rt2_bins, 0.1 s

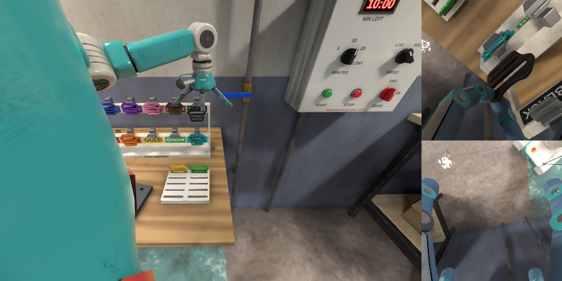R 538 -218 520, 0 0 -100, 0 100 0, 126, tips 0 -73 123, 72 0 123, 0 72 123, -72 0 123. L 408 523 226, 2 6 -100, -83 56 1, 126, tips 0 101 103, 5 0 122, 0 -98 106, -7 0 123. Base. Head 55 35. Camera 127 72 456, 47 67 -57, 82 -57 0

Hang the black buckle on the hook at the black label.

0 128 128 128 128 128 128 0 128 128 128 128 128 128 128 128 128 128 128 128 132 134 128 128 128 128 0 128 128 128 128 128 128 128 128 128 128 128 128 128 128 128 128 128
